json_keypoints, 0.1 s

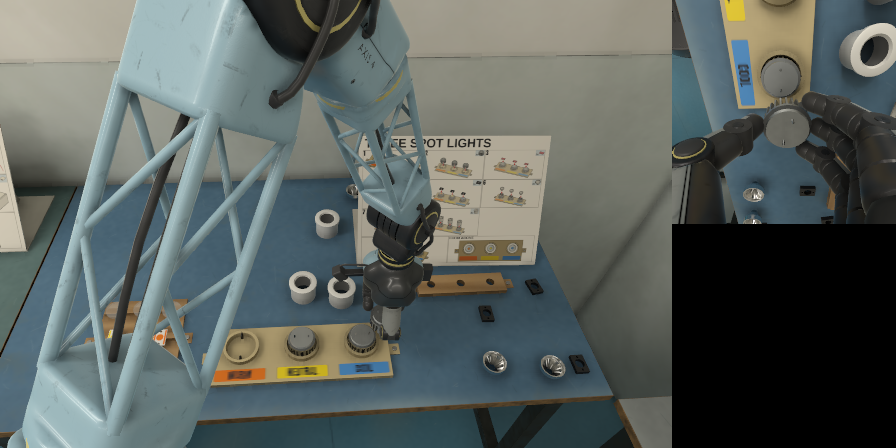R 471 -343 104, 2 0 -100, 100 -8 2, 49, tips 0 -33 175, 30 27 177, 0 39 179, -30 26 177. Base. Camera -16 -194 873, 69 -7 -72, -8 -100 2
{"arm": {"points": [468.6, -342.8, 223.6, 436.4, -340.2, 103.0, 504.8, -345.8, 104.2], "thumb": [0.0, -33.4, 175.4], "index": [30.3, 26.6, 176.7], "middle": [0.0, 38.5, 178.6], "ring": [-30.3, 25.8, 176.6]}, "base": [0.0, 0.0, 0.000]}

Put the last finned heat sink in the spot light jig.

{"arm": {"points": [468.6, -275.2, 224.5, 443.5, -275.3, 104.0, 497.5, -275.0, 104.9], "thumb": [0.0, -23.8, 173.2], "index": [30.3, 27.1, 176.8], "middle": [0.0, 24.4, 175.6], "ring": [-30.3, 25.6, 176.7]}, "base": [-0.1, 0.0, 0.000]}
